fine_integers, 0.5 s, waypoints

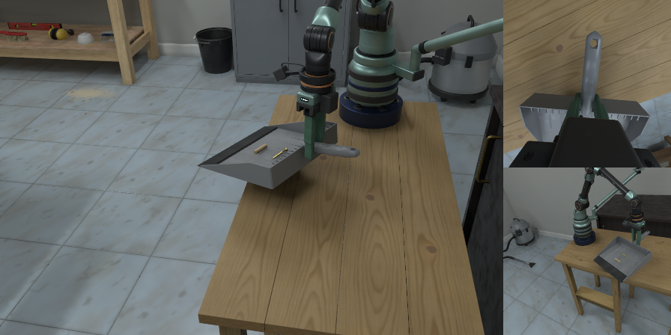R 388 221 878, 3 2 -100, 95 29 4, 22. Camera 961 906 1427, -44 -71 -55, -84 55 -4
38839,22127,87785,18562,25150,540,2162

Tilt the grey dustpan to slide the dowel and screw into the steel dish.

43715,20452,88111,22814,21385,668,87
